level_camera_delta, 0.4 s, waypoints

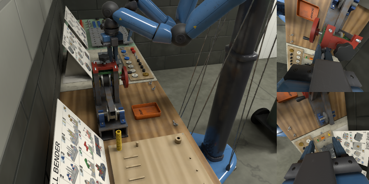R -82 431 1183, -29 95 -7, -95 -30 -6, 62. L -117 468 987, 0 100 1, -93 0 -38, 15. Base. Camera 758, 1 56 83, 100 -1 0

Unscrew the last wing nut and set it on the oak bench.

R501500500499500499500 L500492500500421500485 B500500500
